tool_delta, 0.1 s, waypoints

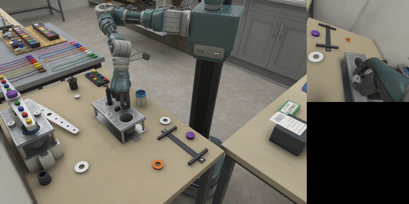R -117 571 748, 0 100 0, 1 0 -100, 16, tips 12 32 124, 24 61 125, 6 64 125, -10 43 56, -22 42 51. Base. Camera 1458, -1 60 80, 100 1 0

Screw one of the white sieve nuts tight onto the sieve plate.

R498500502501500499486t500500500i500500500m500500500r500499500l500500500 B500500500
